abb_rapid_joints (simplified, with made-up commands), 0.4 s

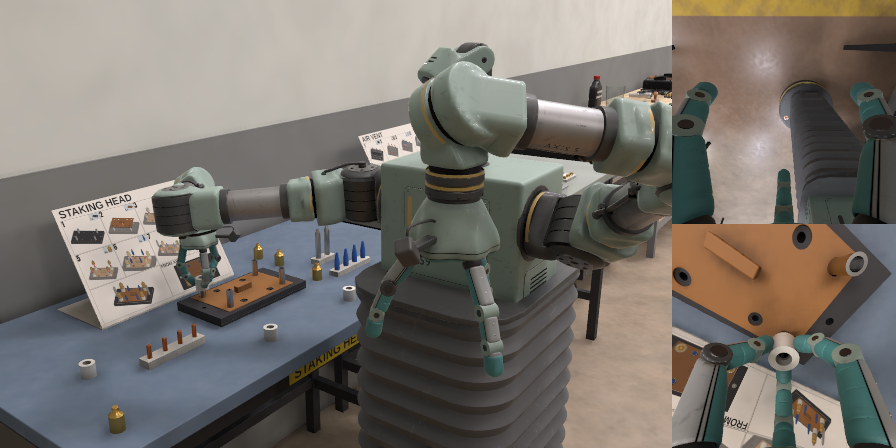R joints 85 45 98 97 62 104 2, 80 -692 71, 0 0 -100, 100 5 0, 25, tips 0 -20 146, 17 10 146, -19 10 146. L joints 128 38 -104 89 -105 125 -54, 487 229 365, 0 0 -100, 51 -86 0, 142, tips 0 82 147, 71 -41 147, -71 -41 147. Torso joints 393. Base. Camera 1087 565 698, -74 -61 -30, -63 78 -2
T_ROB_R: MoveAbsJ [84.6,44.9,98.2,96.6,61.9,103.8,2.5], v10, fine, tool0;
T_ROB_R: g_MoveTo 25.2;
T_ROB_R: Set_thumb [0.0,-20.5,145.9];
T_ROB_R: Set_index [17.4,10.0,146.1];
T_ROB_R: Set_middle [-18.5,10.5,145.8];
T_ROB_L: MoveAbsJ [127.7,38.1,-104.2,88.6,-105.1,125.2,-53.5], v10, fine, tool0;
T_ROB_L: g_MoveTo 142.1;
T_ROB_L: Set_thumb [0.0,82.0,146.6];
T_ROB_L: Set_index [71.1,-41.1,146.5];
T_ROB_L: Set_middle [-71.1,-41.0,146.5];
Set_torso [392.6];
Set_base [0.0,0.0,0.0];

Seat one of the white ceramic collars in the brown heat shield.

T_ROB_R: MoveAbsJ [81.8,44.7,101.6,96.1,64.8,102.3,3.3], v50, fine, tool0;
T_ROB_R: g_MoveTo 11.0;
T_ROB_R: Set_thumb [0.0,-18.5,144.9];
T_ROB_R: Set_index [14.1,8.0,144.9];
T_ROB_R: Set_middle [-15.7,8.3,144.8];
Set_base [0.0,0.1,0.0];
